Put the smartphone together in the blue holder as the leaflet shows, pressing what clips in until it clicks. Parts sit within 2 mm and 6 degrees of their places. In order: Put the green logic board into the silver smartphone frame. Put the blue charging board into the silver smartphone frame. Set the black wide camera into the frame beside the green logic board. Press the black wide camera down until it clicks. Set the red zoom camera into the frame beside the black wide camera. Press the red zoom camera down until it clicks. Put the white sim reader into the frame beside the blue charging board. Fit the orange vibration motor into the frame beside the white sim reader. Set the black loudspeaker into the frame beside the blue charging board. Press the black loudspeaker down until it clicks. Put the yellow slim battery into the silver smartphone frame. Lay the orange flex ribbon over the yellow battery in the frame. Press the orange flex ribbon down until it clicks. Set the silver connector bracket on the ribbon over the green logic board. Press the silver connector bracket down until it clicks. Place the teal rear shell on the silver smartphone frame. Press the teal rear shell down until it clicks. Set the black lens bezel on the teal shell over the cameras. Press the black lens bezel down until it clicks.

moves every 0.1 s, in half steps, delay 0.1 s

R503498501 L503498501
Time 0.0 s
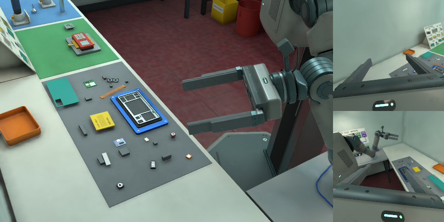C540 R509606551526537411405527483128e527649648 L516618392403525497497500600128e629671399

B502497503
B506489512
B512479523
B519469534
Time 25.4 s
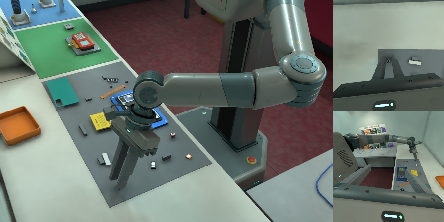C540 R465606546563537432423527443128e438649641 L478687397470593477438500579023e583618419

hold
L502502504
hold
L502498504500500500489
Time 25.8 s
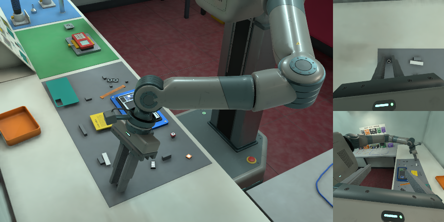C540 R465606546563537432423527443128e438649641 L478688397470593477438500579023e583618419

L501498502
hold
hold
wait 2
L501478502
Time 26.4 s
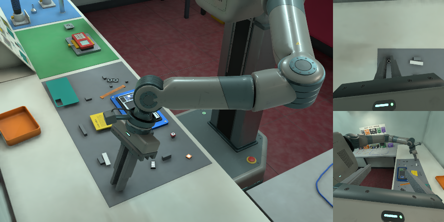C540 R465606546563537432423527443128e438649641 L478688397470593477438500579014e583618419

L503458507
L506446532498502501500
L513450564498504501500
L516460599500508500500
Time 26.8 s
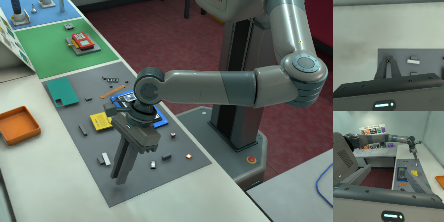C540 R465606546563537432423527443128e438649641 L479682401470592476439500579014e584616418

L520472624500508500500
L524482639502510499500e504494498
L526490645500510500500
L526494645500510500500
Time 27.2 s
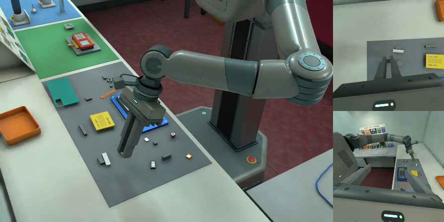C540 R465606546563537432423527443128e438649641 L482678422468592478443500582014e586615418

L527500647502510499500
L526506645502512499500
L525510641502510499500
L522518623502510499500
